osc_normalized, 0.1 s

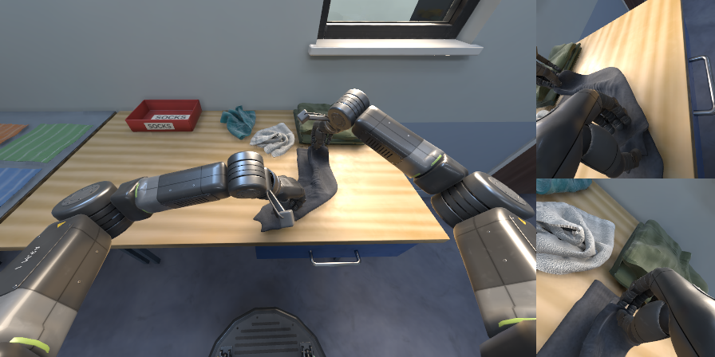R 660 -196 858, 0 0 -100, 100 -1 0, 0, tips 17 46 120, 22 60 125, 4 57 124, -12 54 122, -28 56 109. L 421 -71 827, 0 0 -100, -52 86 0, 36, tips 15 -21 124, 21 -73 125, 4 -72 126, -12 -73 122, -27 -75 109. Base. Head -2 39. Camera 158 -4 1265, 66 -3 -75, -4 -100 0

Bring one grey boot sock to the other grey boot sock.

[0.000, 0.000, 0.000, 0.000, 0.000, 0.000, 1.00, 0.000, 0.000, 0.000, 0.000, 0.000, 0.000, 0.000, 0.000, 0.000, 0.000, 0.000, 0.000, 0.000, 0.000, 0.000, 0.000, 0.000, 0.000, 0.000, 0.000, 0.000, 0.23, 0.000, 0.000, 0.000, 0.000, 0.000, 0.000, 0.000, 0.000, 0.000, 0.000, 0.000, 0.000, 0.000, 0.000, 0.000, 0.000, 0.000, 0.000, 0.000, 0.000]
